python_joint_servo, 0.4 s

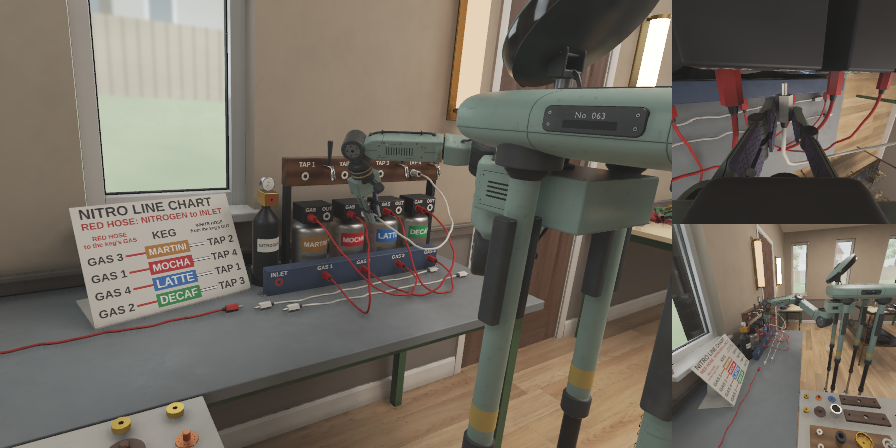R joints 47 115 -90 95 91 -101 44, 775 -75 959, 15 -44 -89, 0 -90 44, 19. Torso joints 600. Base. Camera -318 703 1271, 83 -49 -25, -50 -87 5
arm.servo_j([0.819, 2.016, -1.564, 1.660, 1.590, -1.768, 0.768])
arm.gripper.move(0.019)
torso.move(0.600)
base.move(0.000, 0.000, 0.000)

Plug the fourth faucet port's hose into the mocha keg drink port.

arm.servo_j([0.787, 2.006, -1.577, 1.606, 1.574, -1.770, 0.742])
arm.gripper.move(0.000)
